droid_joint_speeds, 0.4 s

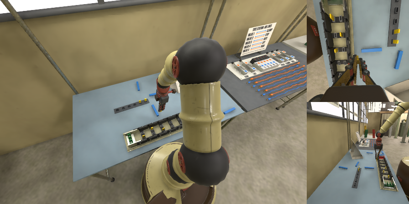R joints 28 -5 40 110 1 35 -104, 404 -190 972, 1 1 -100, 97 -24 1, 5. Torso joints 249. Base. Camera 35 146 1732, 48 -35 -81, -59 -81 0

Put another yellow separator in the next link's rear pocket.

[0.41, -0.04, 0.19, 0.20, -0.01, -0.34, -0.40, 1.00, 0.000, 0.000, 0.000, 0.000]
